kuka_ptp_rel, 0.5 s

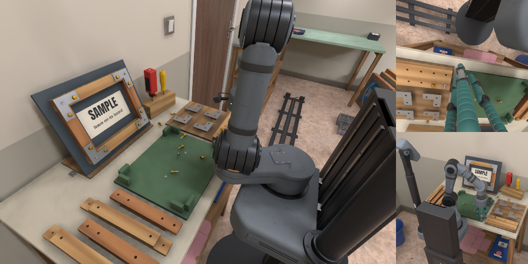R joints -32 108 2 132 -14 54 35, 251 -148 69, 0 0 -100, -82 58 0, 35. Torso joints 700. Base. Camera 124 487 582, 32 -72 -62, -89 -46 7

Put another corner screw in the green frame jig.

PTP_REL {A1 -5.48, A2 -1.96, A3 -1.65, A4 0.84, A5 -0.25, A6 1.06, A7 -30.19}
GRIP(30.8)
